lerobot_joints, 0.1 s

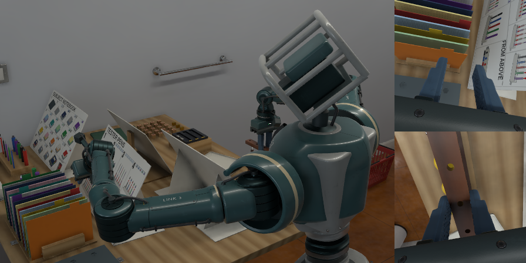R joints 108 66 -123 83 -80 76 28, 471 -459 198, -2 1 -100, 26 97 0, 25. L joints 80 50 -77 89 67 -52 -155, 651 243 290, 68 -23 -70, -31 -95 1, 35. Torso joints 490. Base. Camera -472 1038 994, 60 -70 -38, -76 -65 -1
{"right_j1.pos": 108.4, "right_j2.pos": 66.4, "right_j3.pos": -122.7, "right_j4.pos": 82.8, "right_j5.pos": -80.0, "right_j6.pos": 76.3, "right_j7.pos": 28.1, "right_grip.pos": 23, "left_j1.pos": 79.8, "left_j2.pos": 50.4, "left_j3.pos": -76.9, "left_j4.pos": 88.7, "left_j5.pos": 66.5, "left_j6.pos": -52.2, "left_j7.pos": -155.5, "left_grip.pos": 32, "t1.pos": 489.9, "forward.pos": 0.0, "left.pos": 0.0, "turn_left.pos": 0.0}

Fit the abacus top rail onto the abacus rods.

{"right_j1.pos": 106.8, "right_j2.pos": 66.4, "right_j3.pos": -122.5, "right_j4.pos": 79.5, "right_j5.pos": -79.5, "right_j6.pos": 75.4, "right_j7.pos": 25.4, "right_grip.pos": 0, "left_j1.pos": 79.8, "left_j2.pos": 50.4, "left_j3.pos": -76.9, "left_j4.pos": 88.7, "left_j5.pos": 66.5, "left_j6.pos": -52.2, "left_j7.pos": -155.5, "left_grip.pos": 32, "t1.pos": 490.0, "forward.pos": -0.1, "left.pos": -0.1, "turn_left.pos": 0.0}
